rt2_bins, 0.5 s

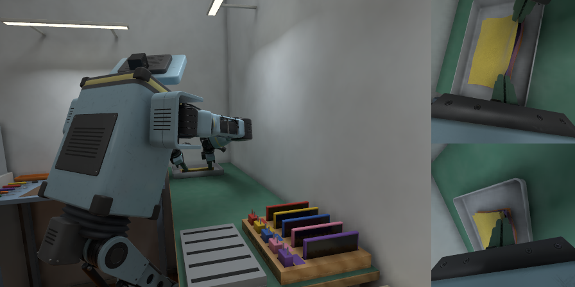R 612 5 844, 39 23 -89, -65 -62 -45, 2. L 516 112 845, 59 -5 -81, -65 -62 -44, 2. Base. Camera -564 -755 1176, 85 51 -13, 52 -86 -3

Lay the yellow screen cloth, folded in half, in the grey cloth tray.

0 128 128 129 128 128 128 213 128 128 129 128 128 128 213 128 128 128
